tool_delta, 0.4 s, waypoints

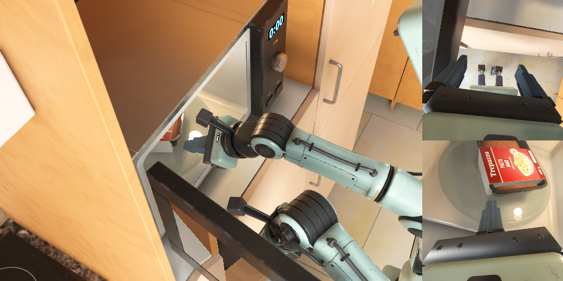R -102 799 601, -71 59 38, 21 -34 92, 0. L 29 817 383, -27 92 27, 58 -7 81, 94. Camera 828, -6 79 61, 100 8 0

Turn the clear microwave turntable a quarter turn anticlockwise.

R531450511517508486501 L500500500
